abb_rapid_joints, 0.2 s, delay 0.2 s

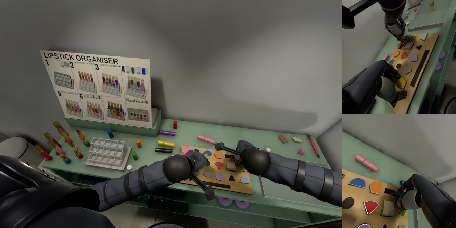R joints 68 34 -102 111 24 -74 94, 495 -92 37, 0 0 -100, 100 -2 0, 1, tips 14 37 126, 16 61 126, 6 44 74, -10 40 66, -21 39 59. L joints 4 19 -46 126 -2 -82 32, 374 39 30, -1 0 -100, -95 33 1, 24, tips 15 -20 124, 15 -73 125, 6 -44 74, -10 -40 66, -22 -39 59. Torso joints 754. Base. Camera 121 32 642, 60 27 -75, 41 -91 0
T_ROB_R: MoveAbsJ [67.6,34.5,-101.9,110.7,24.4,-73.7,94.2], vmax, fine, tool0;
T_ROB_R: g_MoveTo 0.5;
T_ROB_R: Set_thumb [14.0,36.6,125.5];
T_ROB_R: Set_index [15.6,60.5,125.9];
T_ROB_R: Set_middle [6.0,43.6,74.4];
T_ROB_R: Set_ring [-10.0,40.2,65.6];
T_ROB_R: Set_little [-21.5,39.2,59.1];
T_ROB_L: MoveAbsJ [3.7,19.2,-45.6,125.9,-2.3,-82.4,31.9], vmax, fine, tool0;
T_ROB_L: g_MoveTo 23.6;
T_ROB_L: Set_thumb [15.4,-19.9,124.4];
T_ROB_L: Set_index [14.9,-73.3,125.3];
T_ROB_L: Set_middle [5.8,-43.7,73.7];
T_ROB_L: Set_ring [-10.0,-39.9,66.1];
T_ROB_L: Set_little [-21.6,-39.3,59.3];
Set_torso [753.7];
Set_base [0.0,0.0,0.0];

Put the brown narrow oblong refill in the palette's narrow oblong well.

T_ROB_R: MoveAbsJ [70.2,34.3,-104.7,107.7,25.8,-61.9,83.2], vmax, fine, tool0;
T_ROB_R: g_MoveTo 0.0;
T_ROB_R: Set_thumb [15.6,45.2,122.3];
T_ROB_R: Set_index [17.1,50.3,122.9];
T_ROB_R: Set_middle [6.0,43.7,70.1];
T_ROB_R: Set_ring [-10.0,40.2,61.8];
T_ROB_R: Set_little [-20.5,39.3,55.8];
T_ROB_L: MoveAbsJ [3.8,19.2,-45.5,125.8,-2.2,-82.4,31.9], vmax, fine, tool0;
T_ROB_L: g_MoveTo 24.2;
T_ROB_L: Set_thumb [15.6,-19.9,124.4];
T_ROB_L: Set_index [14.3,-74.0,125.3];
T_ROB_L: Set_middle [6.2,-43.8,73.7];
T_ROB_L: Set_little [-21.4,-39.4,59.3];
Set_base [-0.1,0.0,0.0];
